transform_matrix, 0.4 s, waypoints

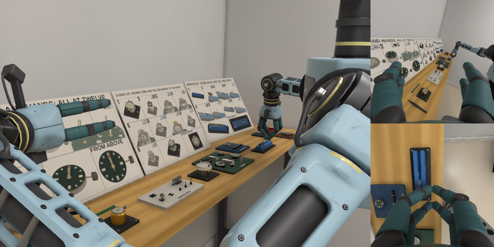R 220 -693 72, 0 -18 -98, -96 29 -5, 0, tips 19 -6 131, 19 7 131, -19 6 132, -19 -6 131. L 507 192 280, 10 -99 -7, -97 -11 22, 112, tips 19 66 131, 19 -66 131, -19 -66 131, -19 66 131. Base. Camera 152 664 397, 29 -93 -21, -95 -30 1
right matrix: -0.289 -0.957 -0.003 0.220 -0.941 0.285 -0.181 -0.693 0.175 -0.049 -0.983 0.072; gripper: 0.000; thumb: 0.019 -0.006 0.131; index: 0.019 0.007 0.131; middle: -0.019 0.006 0.132; ring: -0.019 -0.006 0.131
left matrix: 0.222 -0.970 0.098 0.507 -0.049 -0.111 -0.993 0.192 0.974 0.216 -0.072 0.280; gripper: 0.112; thumb: 0.019 0.066 0.131; index: 0.019 -0.066 0.131; middle: -0.019 -0.066 0.131; ring: -0.019 0.066 0.131
base: 0.000 0.000 0.000

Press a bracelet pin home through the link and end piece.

right matrix: -0.322 -0.929 0.183 0.227 -0.931 0.276 -0.238 -0.719 0.170 -0.247 -0.954 0.072; thumb: 0.019 -0.004 0.130; index: 0.019 0.003 0.129; middle: -0.019 0.001 0.129; ring: -0.019 -0.001 0.128
